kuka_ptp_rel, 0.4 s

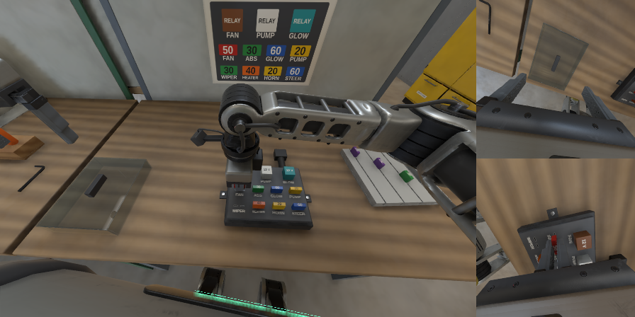R joints 80 8 -85 107 -98 96 1, 325 41 74, 0 0 -100, 99 11 0, 8. L joints 105 96 -75 122 105 -115 44, 270 411 224, 0 0 -100, 26 -97 0, 110. Torso joints 399. Base. Head 9 50. Camera 116 12 418, 64 10 -76, 16 -99 0

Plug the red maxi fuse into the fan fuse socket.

R: PTP_REL {A1 -0.98, A2 0.05, A3 -1.17, A4 -0.30, A5 -1.30, A6 -1.04, A7 -0.26}
R: GRIP(0.0)
L: PTP_REL {A1 -0.02, A2 -0.04, A3 -0.02, A4 -0.06, A5 -0.03, A6 0.01, A7 -0.03}
